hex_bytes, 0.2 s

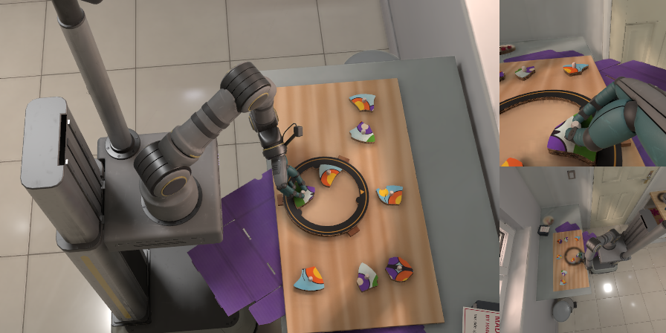R 83 1695 761, 69 66 -30, -37 -3 -93, 2, tips 13 28 104, 13 49 106, 6 37 59. Base. Camera 2503, -3 90 44, 100 3 0

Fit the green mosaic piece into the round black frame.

7E681080D8278047D8FFF800800800800800800800800800800800800
